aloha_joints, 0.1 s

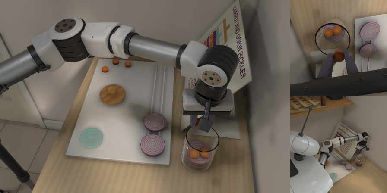R joints -48 100 87 70 88 99 61, 845 163 157, 0 12 -99, -99 -13 -1, 27. Torso joints 605. Base. Camera 765 -260 717, -11 66 -75, 99 15 -1
[-0.840, 1.753, 1.516, 1.214, 1.528, 1.732, 1.066, 0.25, 0.605, 0.000, 0.000, 0.000]

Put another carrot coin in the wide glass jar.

[-0.802, 1.749, 1.522, 1.189, 1.532, 1.726, 1.053, 0.16, 0.605, 0.000, 0.000, 0.000]
